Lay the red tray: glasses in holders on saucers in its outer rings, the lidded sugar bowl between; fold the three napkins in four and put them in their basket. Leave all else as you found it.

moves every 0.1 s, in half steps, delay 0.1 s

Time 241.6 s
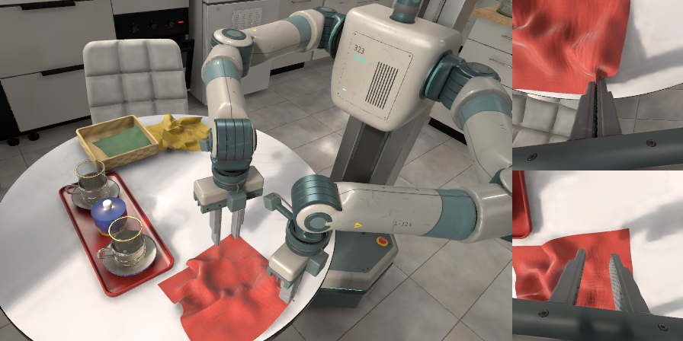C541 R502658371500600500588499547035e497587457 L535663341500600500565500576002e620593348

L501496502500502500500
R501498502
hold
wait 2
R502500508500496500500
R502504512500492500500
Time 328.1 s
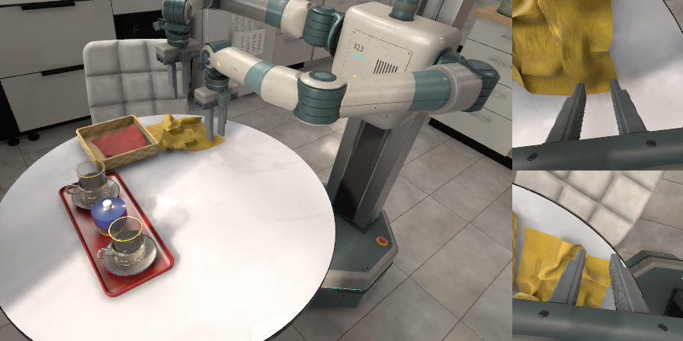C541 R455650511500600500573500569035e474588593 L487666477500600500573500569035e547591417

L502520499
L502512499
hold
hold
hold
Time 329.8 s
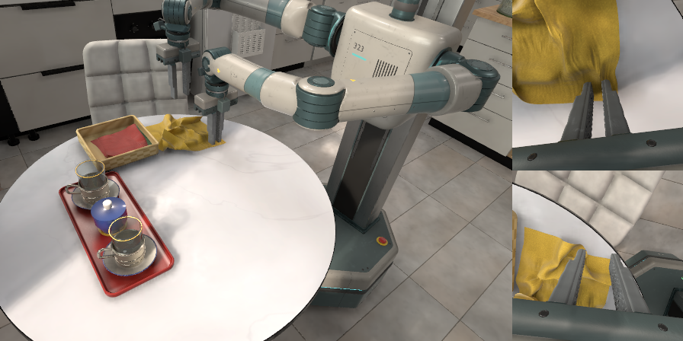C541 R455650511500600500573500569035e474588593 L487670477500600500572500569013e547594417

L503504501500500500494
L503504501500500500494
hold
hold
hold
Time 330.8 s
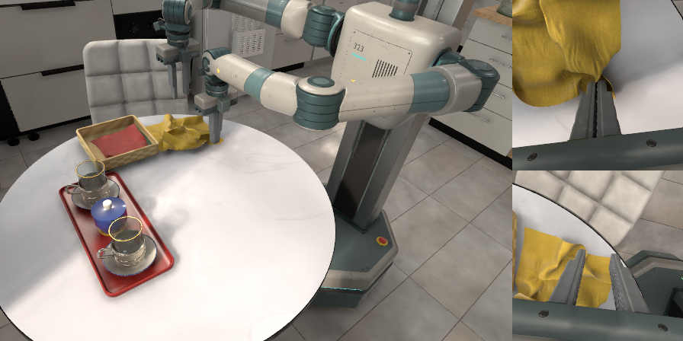C541 R455650511500600500573500569035e474588593 L487670477500600500572500569001e547594417

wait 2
L505496497
L508490493
L512482489
L514472485
L518466483498502501500
L520464479
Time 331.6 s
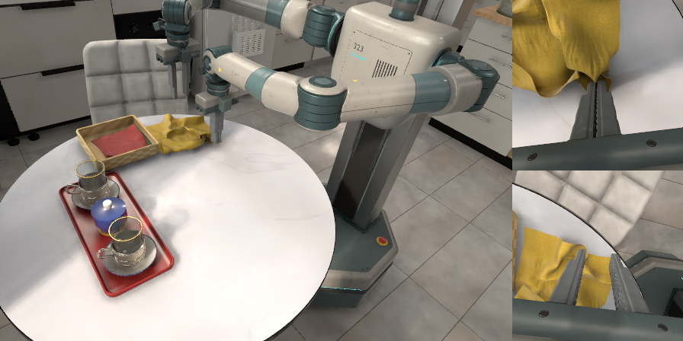C541 R455650511500600500573500569035e474588593 L489668476500600500572500569001e548593415

L524468473
L526474469
L527480466
L526484469
L522486474
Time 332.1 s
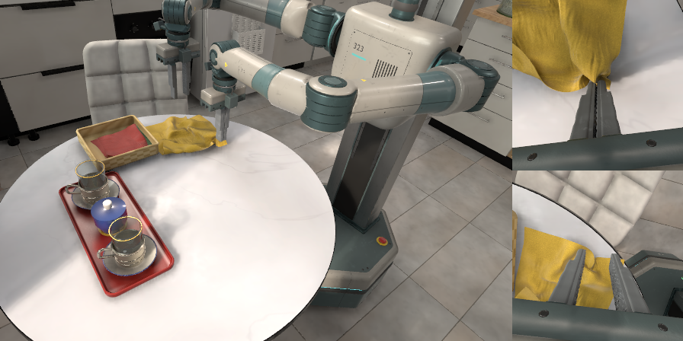C541 R455650511500600500573500569035e474588593 L493662471499600500573501568001e551589408

L517490481
L512492489
L509496495499500498500
hold
hold
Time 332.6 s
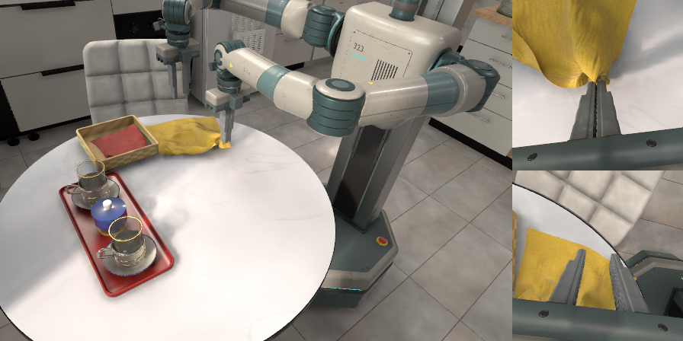C541 R455650511500600500573500569035e474588593 L496660467500600499573501568001e553588403

hold
L502498499
hold
R504498500500502500500
R513502499500506500500
R525506500500512500500
R538512499500520500500 L503498501
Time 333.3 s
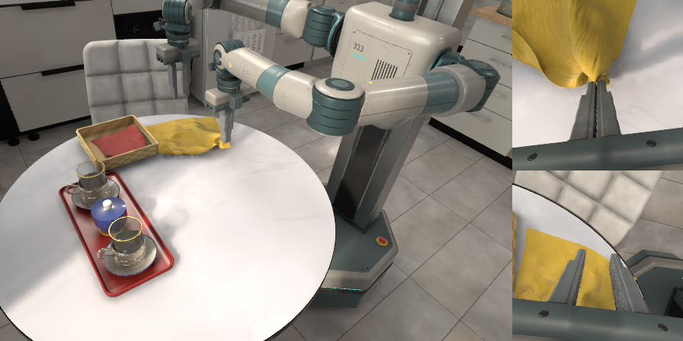C541 R456650511500600500573500568035e474588593 L496660467500600499573500568001e553588404

R549516497500526500500
R558520497500532500500
R563522497500534500500
R564528496500534500500
R562532495500530500500
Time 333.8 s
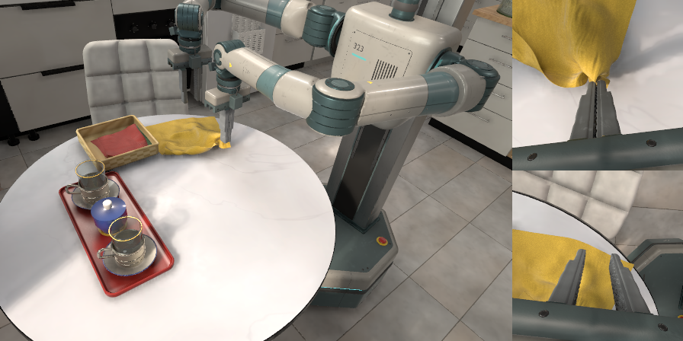C541 R465654510500600500585500553035e475589595 L496660467500600499573500568001e553588404

R554536495500526500500
R545536495500520500500
R535530496500514500500
R526522497500510500500
hold
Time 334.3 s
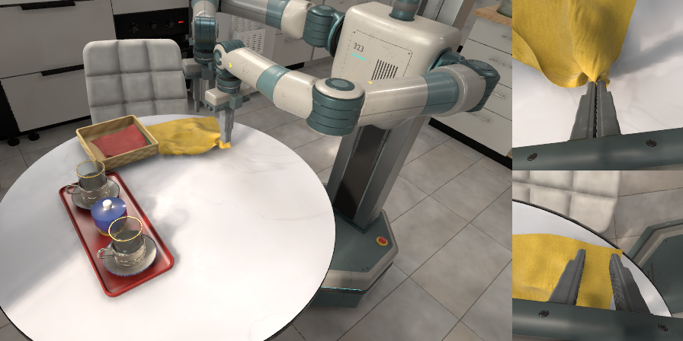C541 R475662510500600500593500537035e475591594 L496660467500600499573500568001e553588404

R509504500
hold
hold
hold
R502502499
R502506499
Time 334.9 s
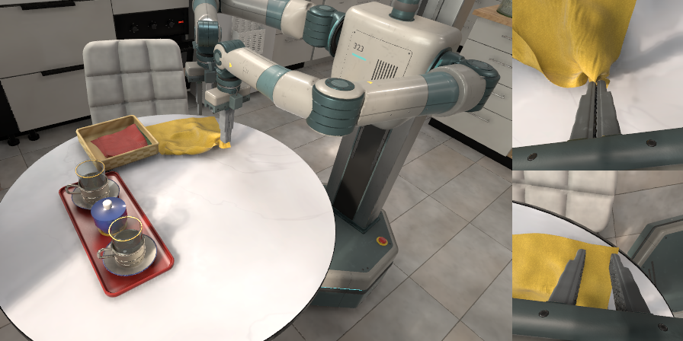C541 R477664510500600500594500534035e474592594 L496660467500600499573500568001e553588404

R503514501
R503518501
R503520501498498501500
R502520499
R502518499
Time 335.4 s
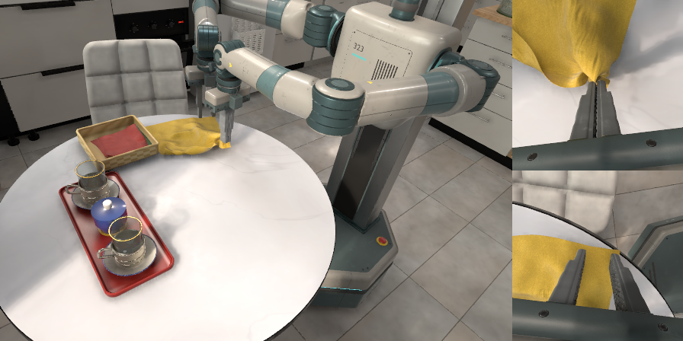C541 R477667510500600500594500535035e474592594 L496660467500600499573500568001e553588404

R503514501500500500500
R503508501
hold
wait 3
R502500499
R502502499
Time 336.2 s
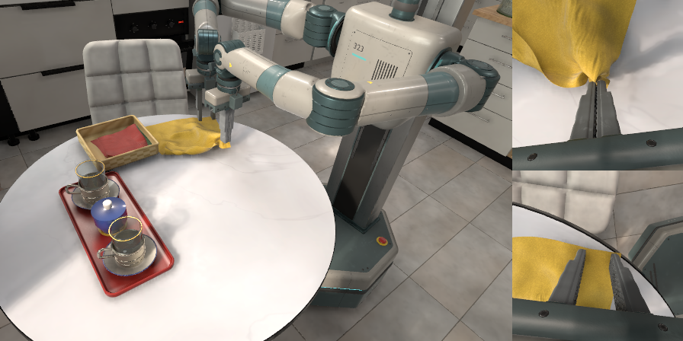C541 R477670510500600500594500535035e475593594 L496660467500600499573500568001e553588404

R502504499
R503504501500500500489
hold
hold
hold
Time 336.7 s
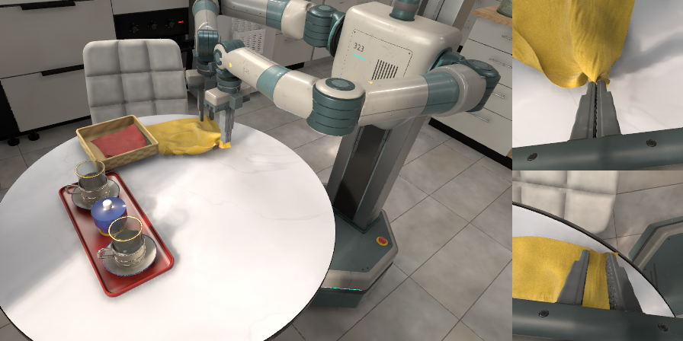C541 R477670510500600500594500535024e475593594 L496660467500600499573500568001e553588404

hold
hold
hold
hold
hold
hold
R503502501
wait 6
R503504501
hold
hold
R503502501
hold
hold
hold
hold
R503504501
hold
hold
R503502501
hold
hold
hold
hold
R503504501
hold
hold
R503502501
hold
hold
hold
R503504501
hold
hold
R503502501
hold
hold
hold
R503504501
hold
hold
R503502501500500500490
R503502501500500500490
R500504500500500500497
hold
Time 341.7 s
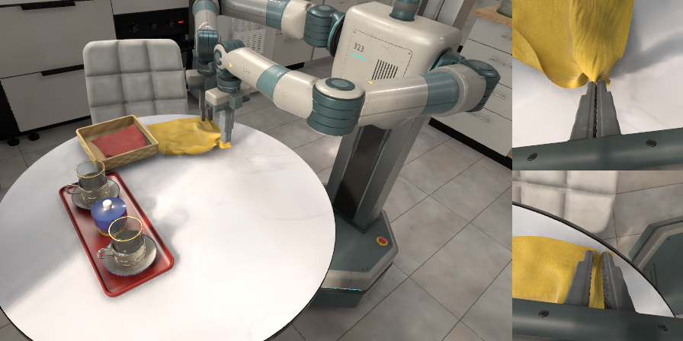C541 R477670510500600500594500535015e475593594 L496660467500600499573500568001e553588404

hold
R501502502
R501502502500500500494
R503502501500500500494
hold
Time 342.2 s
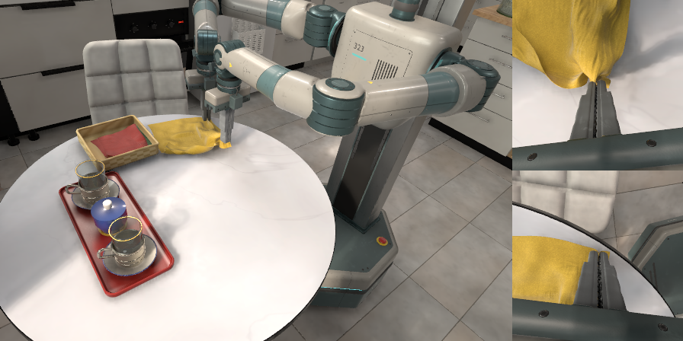C541 R477670510500600500594500535002e475593594 L496660467500600499573500568001e553588404

R502504499
hold
hold
R503502501
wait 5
R502504499
hold
hold
R503502501
hold
hold
hold
R502504499
hold
hold
R503502501
hold
hold
hold
hold
R502504499
hold
hold
R503502501
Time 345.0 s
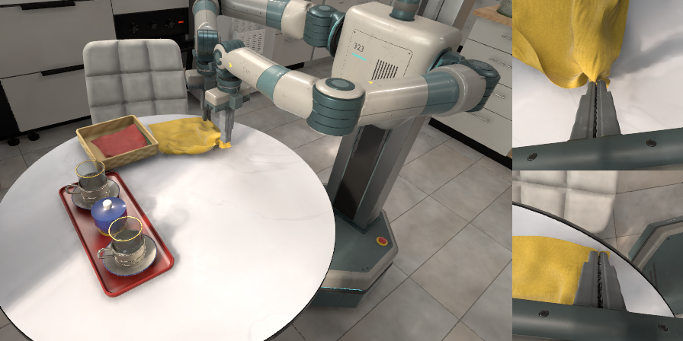C541 R477670510500600500594500535002e475594594 L496660467500600499573500568001e553588404

hold
hold
hold
hold
R502504499
hold
hold
R503502501
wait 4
R502504499
hold
hold
R503502501
hold
hold
hold
R502504499
hold
hold
hold
R501492497500498500500 L504490495
R500480496500496500500 L507478492
R499460489500494500500 L511462487e508476486
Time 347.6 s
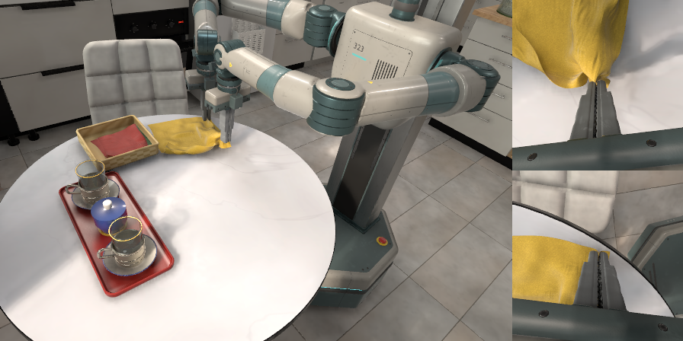C541 R477670509500600500593500536002e474594594 L496660466500600499573500568001e553588404

R497442486501492502500 L515450482e511470482
R496428481501488502500 L518438478501498502500e513464479
R495422480500486500500 L519432473e517460474
R494418478500486500500 L520428475e518456476
R495416480500486500500 L521426472502500499500
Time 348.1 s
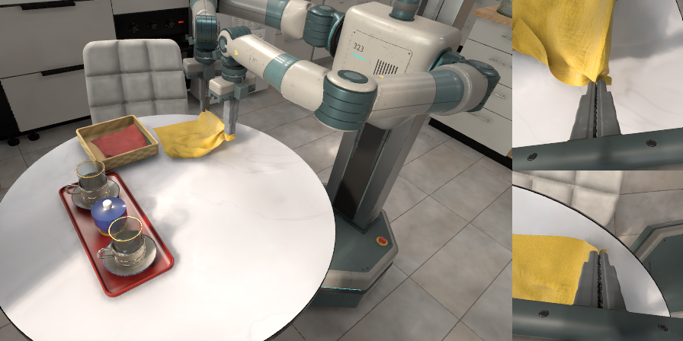C541 R476657506500600500590500543002e473591591 L499649462499600500573501569001e555581399

R495416480501486502500 L524428470
R496418477501486502500 L525430467
R499420470501486502500 L531434466
R505424465501486502500 L533436465
R510428460503486501500 L536438461
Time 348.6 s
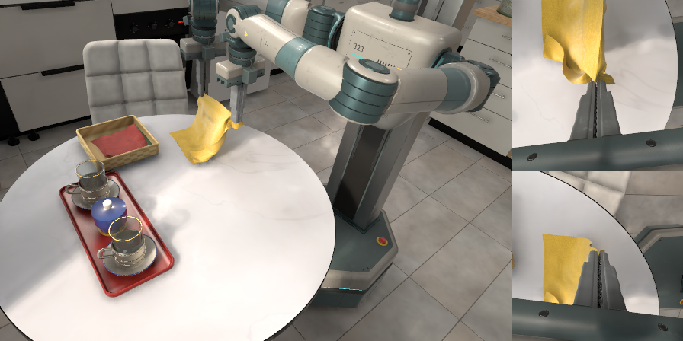C541 R475640500500600499586501552002e470586585 L504634457499600501573500569001e560573393

R512430456503486501500e477464439 L538438458
R515432453503484501500 L540440457
R516432452503484501500 L541444458
R523436448501486502500 L544452457
R527444446501488502500 L547462453
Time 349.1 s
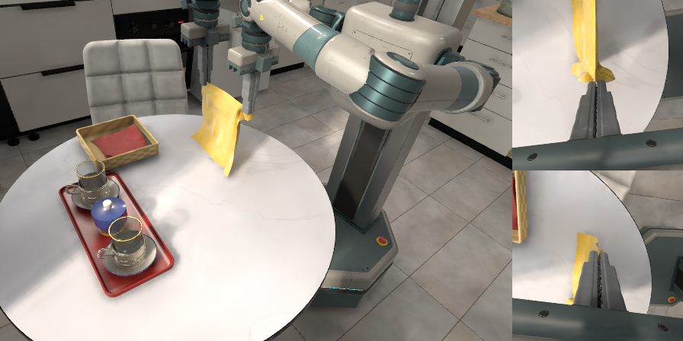C541 R478626490500600500579500561002e466579573 L511622449499600501573500569001e567566386

R536458443501490502500 L551474448
R543470439 L555482443e549488452
R550480437500496500500 L558486440
R552484438500496500500 L560488439
R553488440e494474421 L562490439
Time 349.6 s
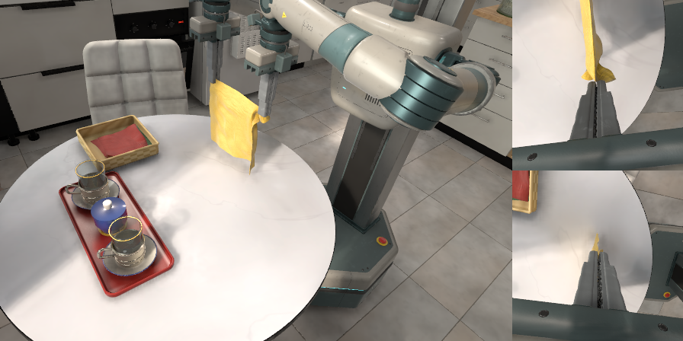C541 R486618478500600500575500566002e462573558 L521617438499600501573500569001e577563377

R554488437 L562490439
R554490437500498500500 L562490439
R555490439500496500500 L560490439
R553490443 L557490442
R547490448 L553492447
